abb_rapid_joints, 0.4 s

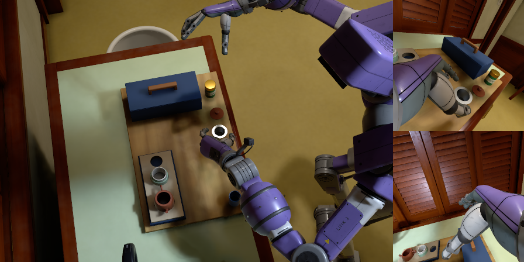R joints 90 48 -23 121 -121 74 -105, 560 -129 1129, 31 70 -64, 95 -20 23, 96, tips 15 -12 123, 21 106 124, 4 106 125, -13 107 122. L joints 76 47 -58 113 62 -36 64, 510 5 866, -13 -78 -62, -99 17 0, 41, tips 15 -9 125, 15 -85 126, 6 -43 74, -10 -40 66. Torso joints 345. Base. Camera 482 869 2438, 5 -48 -87, -100 -8 -2
T_ROB_R: MoveAbsJ [89.7,47.9,-23.3,121.4,-120.5,74.0,-104.7], vmax, fine, tool0;
T_ROB_R: g_MoveTo 96.0;
T_ROB_R: Set_thumb [14.9,-12.0,123.1];
T_ROB_R: Set_index [21.1,105.6,124.2];
T_ROB_R: Set_middle [3.9,106.3,125.3];
T_ROB_R: Set_ring [-12.6,106.7,121.6];
T_ROB_L: MoveAbsJ [76.3,47.5,-58.0,113.3,62.1,-36.3,63.9], vmax, fine, tool0;
T_ROB_L: g_MoveTo 40.5;
T_ROB_L: Set_thumb [15.1,-8.7,124.6];
T_ROB_L: Set_index [15.1,-85.2,125.7];
T_ROB_L: Set_middle [6.2,-43.1,73.8];
T_ROB_L: Set_ring [-9.9,-40.1,65.7];
Set_torso [344.7];
Set_base [0.0,0.0,0.0];

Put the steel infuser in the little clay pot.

T_ROB_L: MoveAbsJ [74.2,45.1,-58.6,112.2,58.1,-35.5,65.0], vmax, fine, tool0;
T_ROB_L: g_MoveTo 34.2;
T_ROB_L: Set_thumb [15.1,-12.7,124.6];
T_ROB_L: Set_index [15.1,-81.2,125.7];
T_ROB_L: Set_middle [6.2,-43.2,73.9];
T_ROB_L: Set_ring [-9.9,-40.2,65.3];
